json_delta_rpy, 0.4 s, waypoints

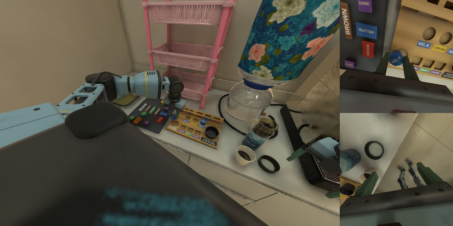R 450 -216 162, 0 0 -100, -56 -83 0, 100. L 470 338 68, -1 1 -100, 23 -97 -1, 35. Base. Head 38 43. Camera 74 52 549, 57 45 -68, 62 -78 0

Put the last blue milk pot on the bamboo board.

{"right": {"position": {"x": -0.4, "y": 0.0, "z": -0.1}, "rotation": {"roll": 0.1, "pitch": -0.1, "yaw": 0.0}}, "left": {"position": {"x": 75.6, "y": -50.7, "z": -13.2}, "rotation": {"roll": -0.4, "pitch": -0.4, "yaw": -0.5}, "grip": 0.30}, "base": {"forward": -0.1, "left": 0.0, "turn_left": 0.0}}
